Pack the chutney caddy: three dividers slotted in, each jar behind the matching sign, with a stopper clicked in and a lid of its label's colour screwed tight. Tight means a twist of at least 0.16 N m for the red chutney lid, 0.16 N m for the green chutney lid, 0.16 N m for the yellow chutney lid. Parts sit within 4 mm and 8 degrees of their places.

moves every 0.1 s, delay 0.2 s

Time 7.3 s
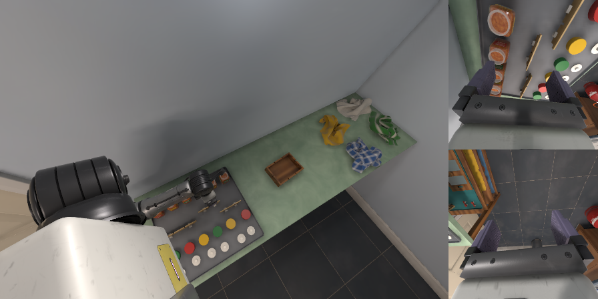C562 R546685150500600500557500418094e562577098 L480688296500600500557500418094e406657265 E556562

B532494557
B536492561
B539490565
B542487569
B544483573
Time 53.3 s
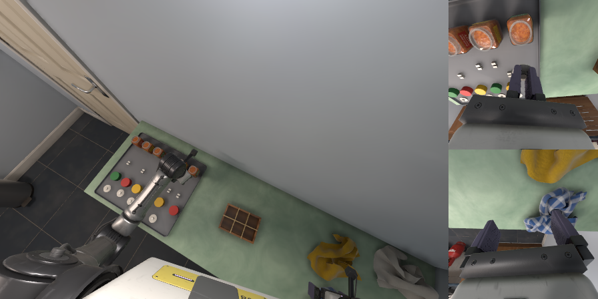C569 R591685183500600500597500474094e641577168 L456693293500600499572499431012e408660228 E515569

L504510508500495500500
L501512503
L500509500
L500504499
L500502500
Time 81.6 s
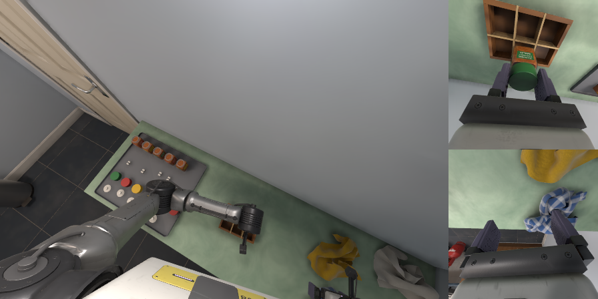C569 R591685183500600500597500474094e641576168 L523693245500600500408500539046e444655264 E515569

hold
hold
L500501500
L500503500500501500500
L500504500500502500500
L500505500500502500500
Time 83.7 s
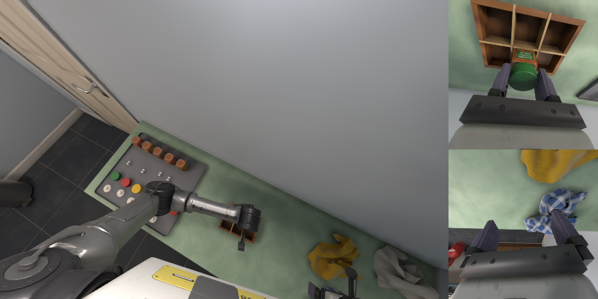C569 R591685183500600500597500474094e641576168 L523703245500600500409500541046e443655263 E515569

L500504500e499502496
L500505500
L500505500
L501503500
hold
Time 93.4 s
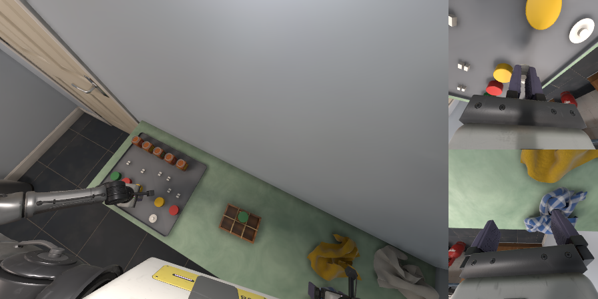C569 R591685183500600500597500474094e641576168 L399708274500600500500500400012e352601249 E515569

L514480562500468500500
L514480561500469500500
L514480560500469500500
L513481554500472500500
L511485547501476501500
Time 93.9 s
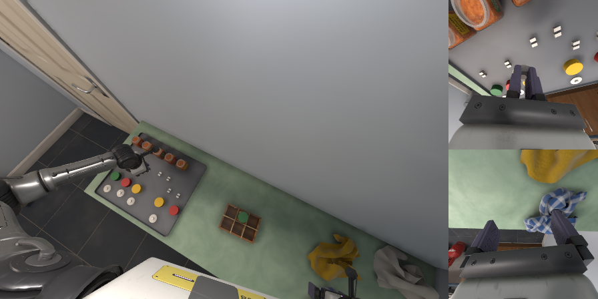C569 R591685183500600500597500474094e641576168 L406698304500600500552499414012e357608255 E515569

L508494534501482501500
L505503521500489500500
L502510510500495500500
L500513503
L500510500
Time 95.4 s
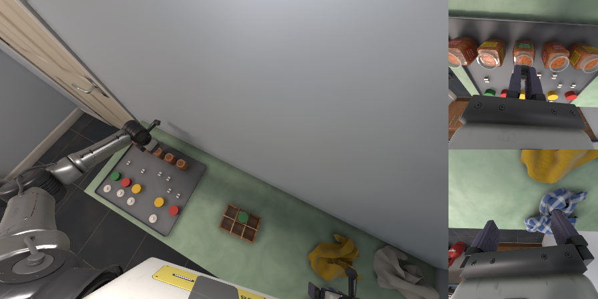C569 R591686183500600500597500474094e641577168 L412699327500600499581500442012e370622264 E515569

L500514500501500500500
L500511500
L500509500
L500511499
L500511499
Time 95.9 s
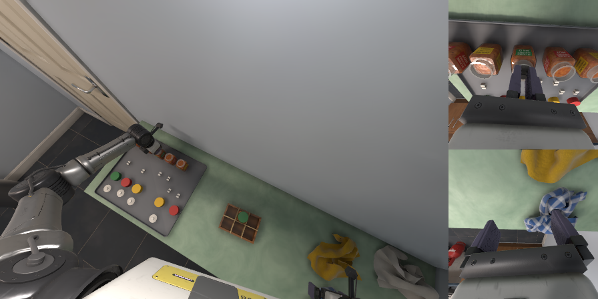C569 R590686183500600500597500474094e641576168 L412705327500600500581500442012e373625264 E515569

hold
hold
L500504498
L500500498500500500510
L500499499499500500508
hold
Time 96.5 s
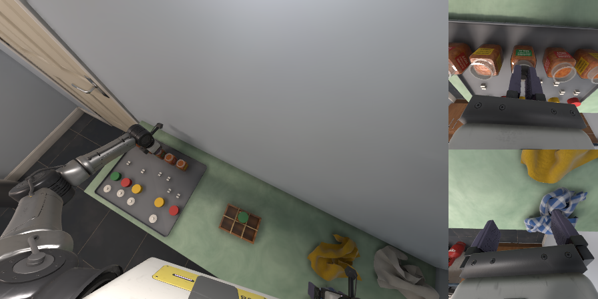C569 R591686183500600500597500474094e641577168 L412705327500600501581500442012e372625264 E515569

L500499500
L500499500
hold
hold
L500492500
L498485499501498500500
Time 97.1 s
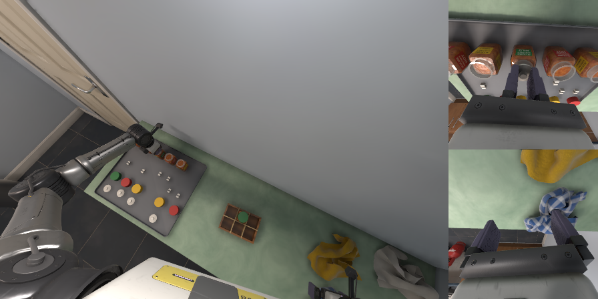C569 R591685183500600500597500474094e641576168 L412705327500600500581500442020e372624264 E515569

L490485495501492500500
L480490489500485500500
L467495482499476500500
L456500475500467500500
L447503470500460500500
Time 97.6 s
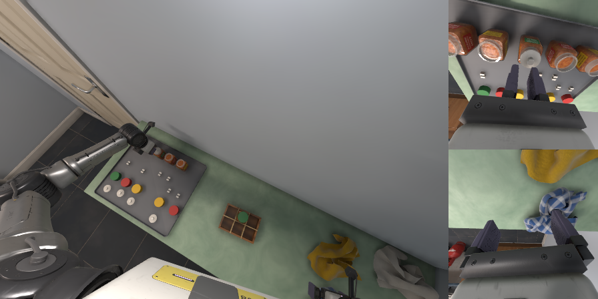C569 R591685183500600500597500474094e641576168 L406699324500600500590500456020e367620262 E515569

L442505468500457500540
L441507468500456500500
L442508468500456500500
L446508470500458500500
L451508474500463500500
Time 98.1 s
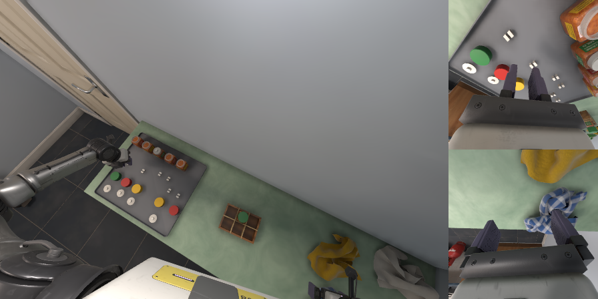C569 R591685183500600500597500474094e641576168 L376701307500600500595500531029e354605249 E515569

L463510480500472500500
L476513486500481500500e499500497
L488515493499490500500
L496514498
L500510499
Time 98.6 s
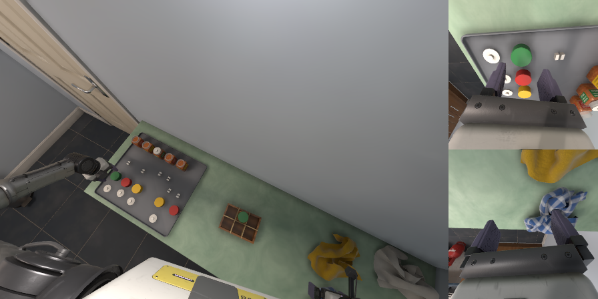C569 R591685183500600500597500474094e641576168 L356708296500600500565500576060e350599244 E515569

L501505500
L500502501
hold
hold
L500507500
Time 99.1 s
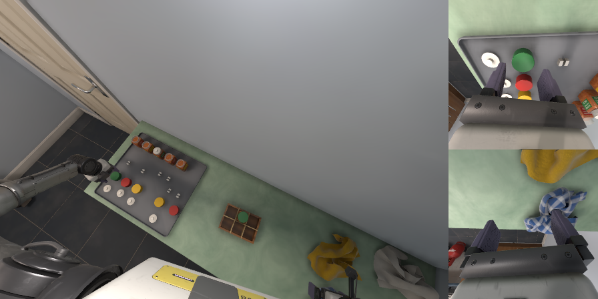C569 R591685183500600500597500474094e641576168 L356711296500600500565500576060e351602244 E515569

L499514500
L500519500
L500520501
L500518501501500500500
L500514500
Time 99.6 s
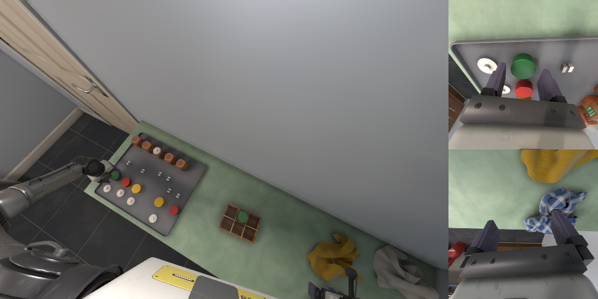C569 R591685183500600500597500474094e641576168 L355717296500600500565500576060e353608243 E515569

L500508499
hold
hold
L500500501500500500460
L500500500500500500460
L500500500500500500460
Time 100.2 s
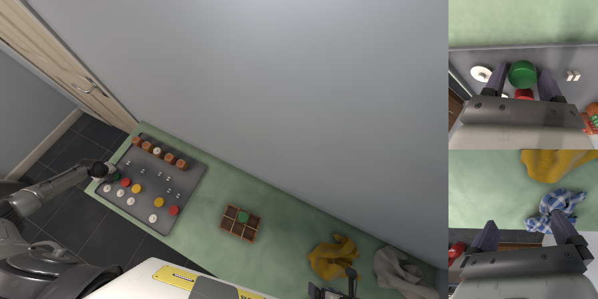C569 R591685183500600500597500474094e641576168 L355722296500600501565500576060e356614242 E515569

L499500500500500500460
L500500500500500500460
L500500500500500500490
L500500500500500500490
L500500500500500500490
hold
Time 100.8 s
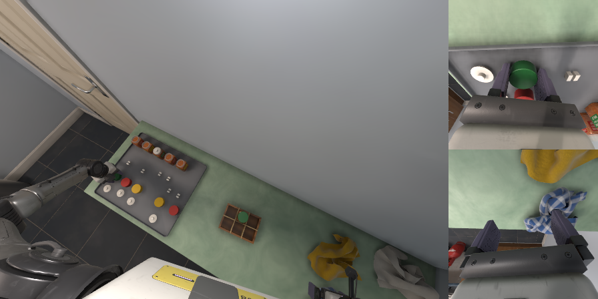C569 R591685183500600500597500474094e641576168 L355722296500600500565500576046e356614243 E515569

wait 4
L500493500
L502486501500499500500
L507478505499495500500
L517474510499490500500
L531473517500483500500
L542475523500476500500
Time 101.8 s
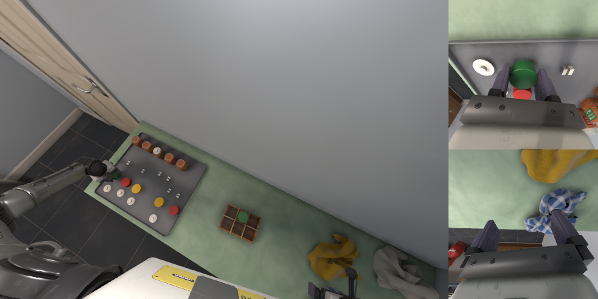C569 R591685183500600500597500474094e641576168 L357716297500600500562500578046e354609243 E515569

L549477526500472500500
L551476528500471500500
L551475528500471499500
L550475528500471499500
L550476527500471500500
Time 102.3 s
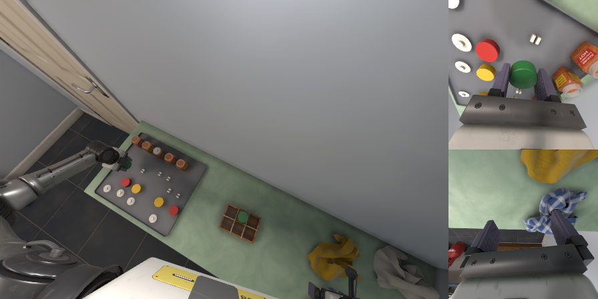C569 R591685183500600500597500474094e641576168 L379703309499600500523500597046e355609247 E515569

L549476526500472500500
L542479523500475500500
L534485519500480500500
L523496513500487500500e516513512
L514507507500492500500e512509508
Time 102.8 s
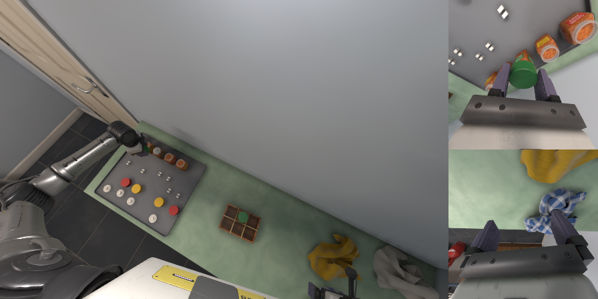C569 R591685183500600500597500474094e641576168 L405689323500600500472500596046e365621255 E515569

L506512503500496500500
L501511501
L500507500
L500503499
hold
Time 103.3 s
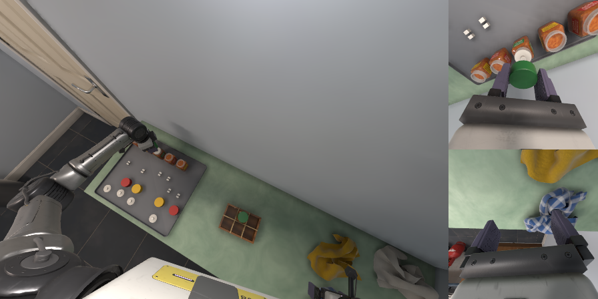C569 R591686183500600500597500474094e641577168 L412692327500600500458500591046e372627259 E515569

L499501500
hold
L500500500
hold
hold
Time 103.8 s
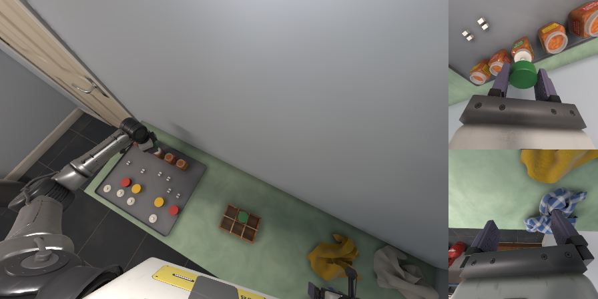C569 R591686183500600500597500474094e641577168 L412693327500600500458500591046e372627259 E515569

L500506500
L499512499
L500518499
L500520499
L500518500
L500514500
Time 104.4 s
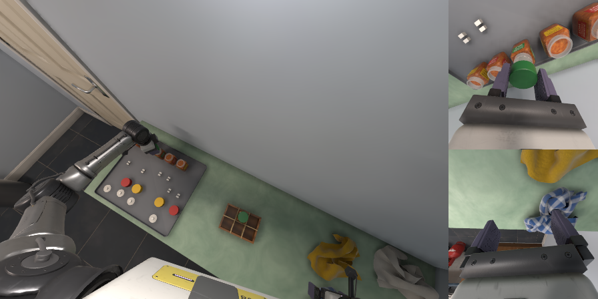C569 R591686183500600500597500474094e641577168 L412700327500600500458500591046e374630259 E515569

L500511500
L500508500
hold
hold
L500501500500502500500
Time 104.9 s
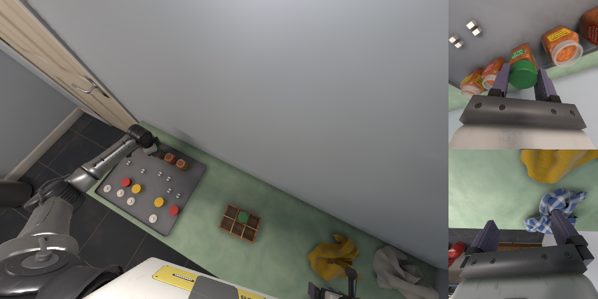C569 R591686183500600500597500474094e641577168 L412705327500600500458500591046e376632258 E515569

L500503500500511500500
L500504500500522500500
L500504500500533500500
L500505500500541500500
L500504500500544500500
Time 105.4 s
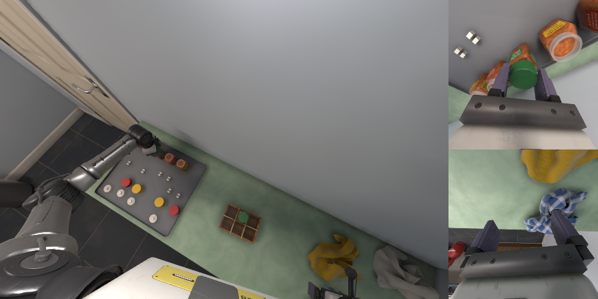C569 R591686183500600500597500474094e641577168 L412705327500600500480500598046e376632259 E515569

L500504499500545500500
L500504499500545500500
L500504499500545500500
L500504499500545500500
L500504499499546500500
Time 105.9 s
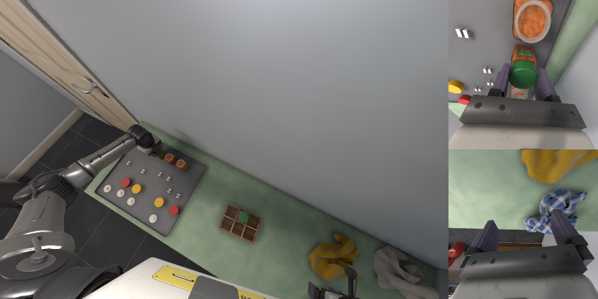C569 R591686183500600500597500474094e641577168 L412705327500600500564500577046e373626263 E515569

L500504499499546500500
L500505499500545500500
L500505499500545500500
L500504499500545500500
L500504499500545500500
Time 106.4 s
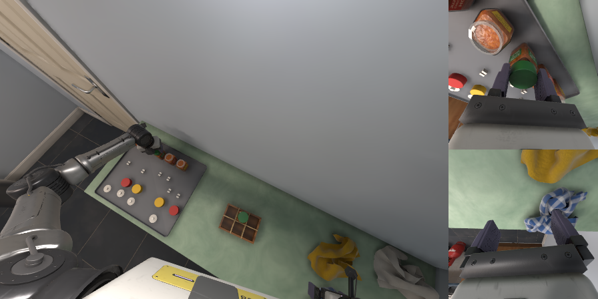C569 R591686183500600500597500474094e641577168 L412705327500600500599500512046e372623265 E515569

L500504499500546501500
L500504499500546501500
L500504499500545500500
L500505499500545500500
L500505499500545501500
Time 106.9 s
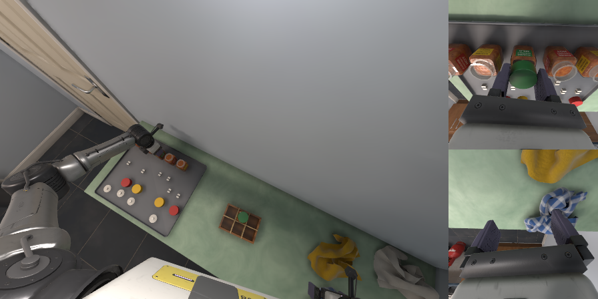C569 R591686183500600500597500474094e641577168 L412705327500600500569500428046e371620268 E515569

L500504499500545501500
L500504499500546500500
L500504499500546500500
L500504499500545500500
L500504499500545500500
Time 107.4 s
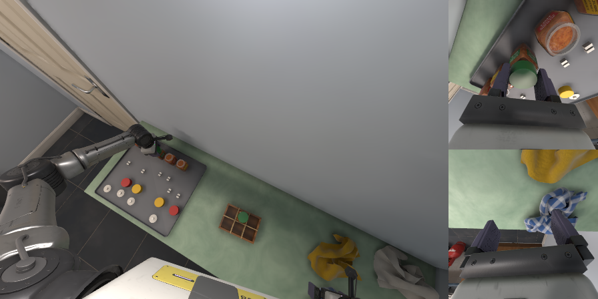C569 R591686183500600500597500474094e641577168 L412706327500600500500500400046e371617270 E515569

L500504499501545500500
L500504499501546500500
L500505499500546500500
L500505499500545500500
L500504499501545500500
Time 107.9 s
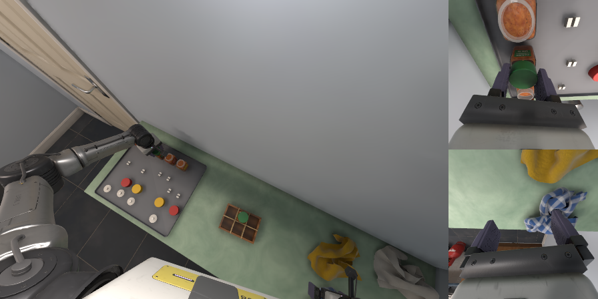C569 R591686183500600500597500474094e641577168 L412706327500600500420500440046e371615272 E515569

L500504499501545500500
L500505499500544500500
L500504499500537500500
L500504499500527500500
L500504499500515500500
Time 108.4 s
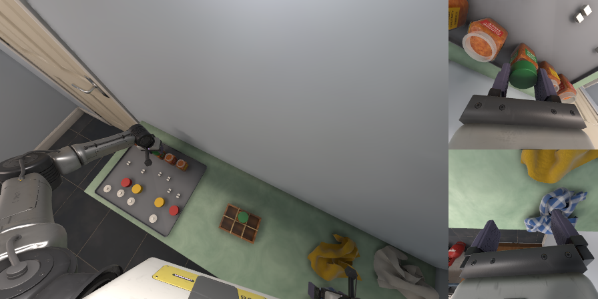C569 R591686183500600500597500474094e641577168 L412706327500600500400500508046e371613274 E515569

hold
hold
L500503499500500500510
L500501500500500500511
hold
hold
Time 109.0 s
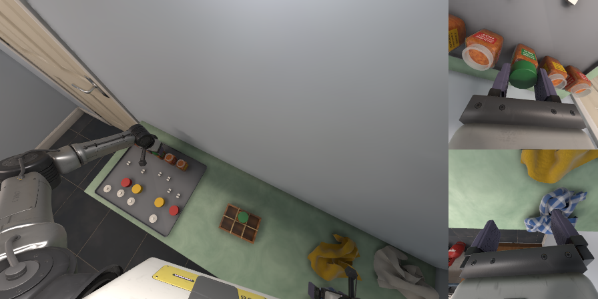C569 R591686183500600500597500474094e641577168 L412706327500600500403500526046e371612274 E515569

hold
hold
hold
L500500500500499500500
L500500500500490500500
L500500500500478500500
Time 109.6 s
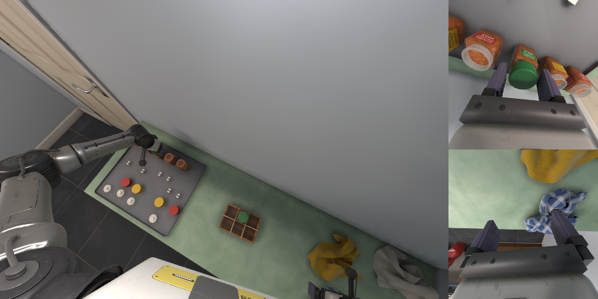C569 R591686183500600500597500474094e641577168 L412706327500600500403500526057e371612274 E515569

L500500500500464500500
L500499500500454500500
L500500500500450500500
L500500500500450500500
L501501500500449500500
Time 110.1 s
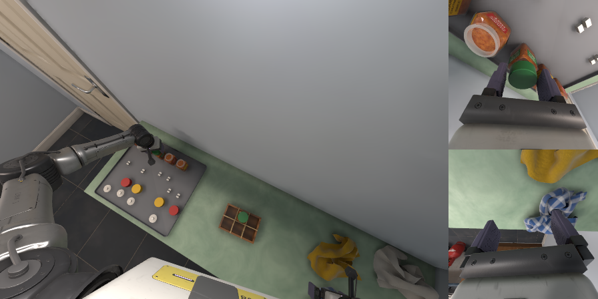C569 R591686183500600500597500474094e641577168 L412706327500600500403500476057e371614273 E515569

L501500500500449500500
L500500500500449500500
L499500500500449501500
L500500500500449501500
L500500500500449500500e500504497
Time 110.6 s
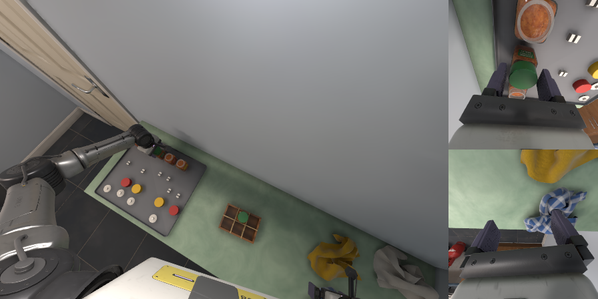C569 R591686183500600500597500474094e641577168 L412706327500600500463500407057e371617270 E515569

L500500500500449500500
L500500500500449500500
L501501500500449500500
L500501500500449500500
L499500500500449500500
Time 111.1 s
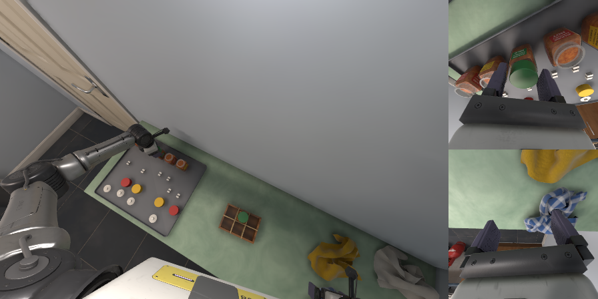C569 R591685183500600500597500474094e641576168 L412705327500600500555500417057e371620268 E515569

L500500500500449500500
L501500500500450500500
L501500500500450500500
L499500500500449501500e502506495
L500500499500451500500
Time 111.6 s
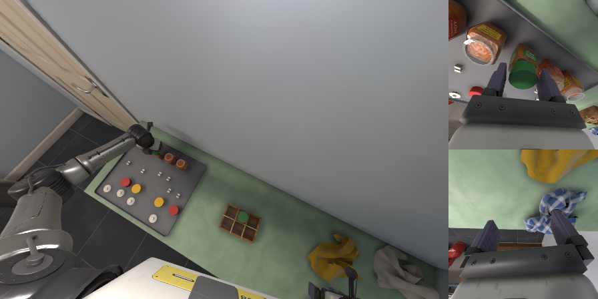C569 R591685183500600500597500474094e641576168 L412706327500600500600500506057e373625264 E515569

L500500500500460500500
L500500500500471500500
L500500501500484500500
hold
hold
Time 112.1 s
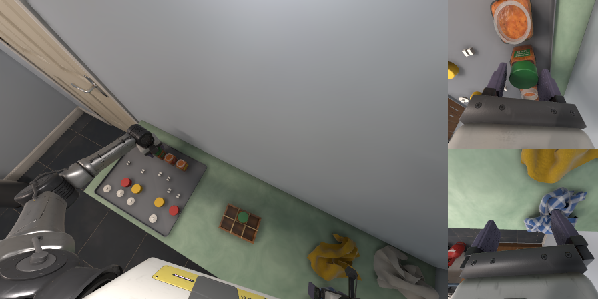C569 R591685183500600500597500474094e641576168 L412706327500600500572500569057e374628262 E515569

L500500499500500500460
L500500500500500500460
L500500500500500500460
hold
L500500500500500500460
L500500500500501500460
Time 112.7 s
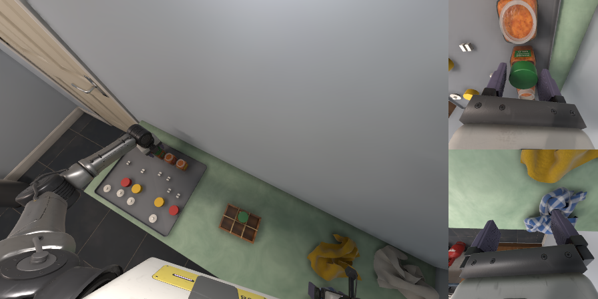C569 R591685183500600500597500474094e641576168 L412706327500600500569500573056e374628262 E515569

L500500500500501500490
L500500500500500500490
L500500500500500500490
hold
hold
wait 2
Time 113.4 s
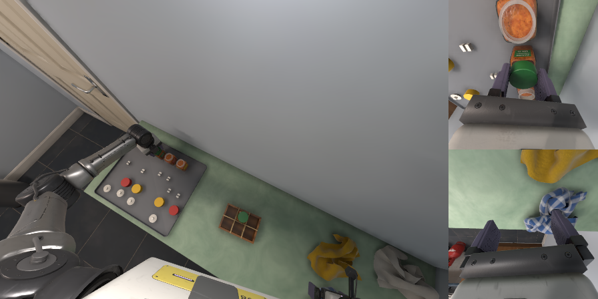C569 R591685183500600500597500474094e641576168 L412706327500600500569500572046e374628262 E515569

L500502500500505500500
L500505500500515500500
L500508500500527500500
L500510499501538500500
L500513499501543500500
L500513499500545500500
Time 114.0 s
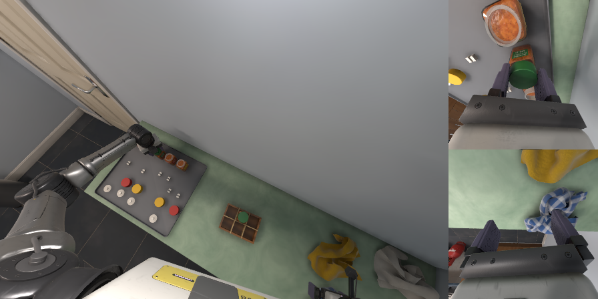C569 R590686183500600500597500474094e641576168 L412706327500600499587500550046e374627263 E515569

L500513498500545500500
L500512498500545500500
L500513498500545501500
L500514498500545501500
L500514497500545500500
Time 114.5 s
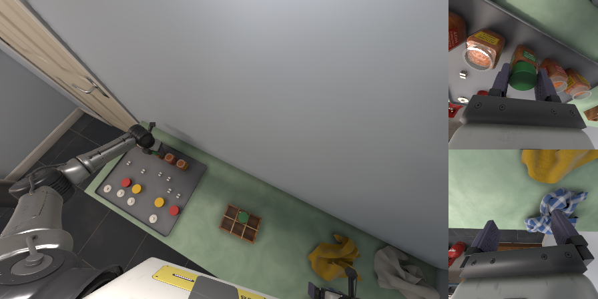C569 R590686183500600500597500474094e641577168 L412707328500600500595500470046e373624266 E515569

L500514497500545500500
L500514497500545501500
L500513497500545501500
L500514498500545501500
L500514498500545501500
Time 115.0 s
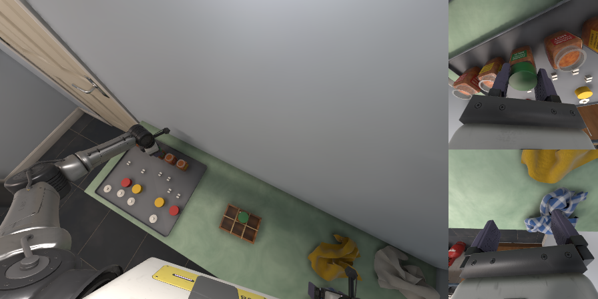C569 R590686183500600500597500474094e641577168 L412707328501600500541500409046e372621268 E515569

L499514498500545500500
L500514498501545500500
L500514498501545501500
L500513498500546501500
L500513498500546500500
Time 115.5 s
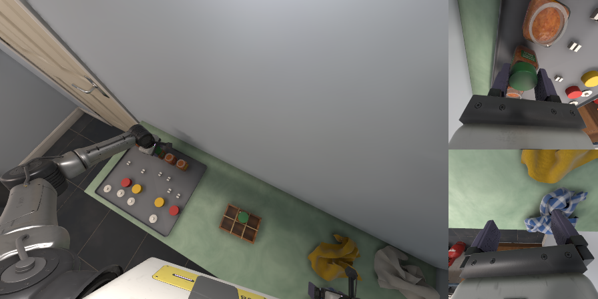C569 R590686183500600500597500474094e641576168 L412707327500600500461500408046e372618270 E515569

L500513498500545500500
L500514498501545500500
L500514498501545500500
L500514498500545500500
L501514498500541500500
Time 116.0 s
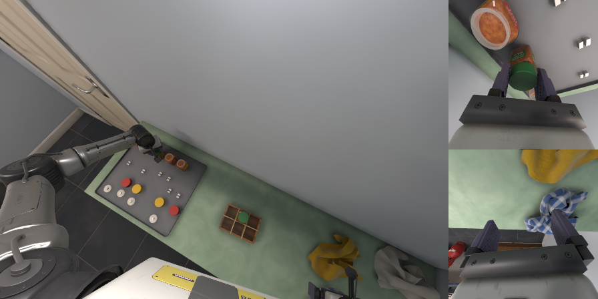C569 R590686183500600500597500474094e641576168 L412707327500600500403500476046e372615273 E515569

L501514497500534500500
L502514496500524500500
L501514494499514500500
L501514493499508500500
hold
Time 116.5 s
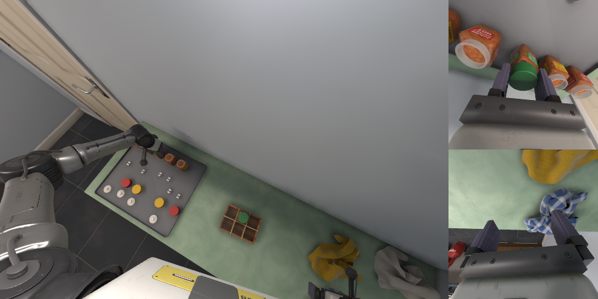C569 R590686184500600500597500474094e641576167 L411707329500600501404500527046e372614274 E515569

hold
L501508497499501501510
L500503500499501501511
L500502501
hold
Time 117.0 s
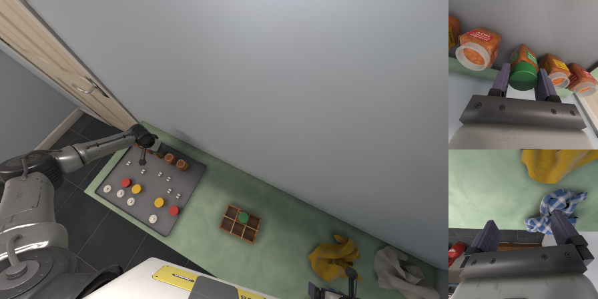C569 R591685183500600500597500474094e641576168 L412707329500600501405500530046e372614275 E515569

L500500501
L499499500500501500500
L499500500500504500500
R500501500 L500500500500507500500
L500500500500509500500
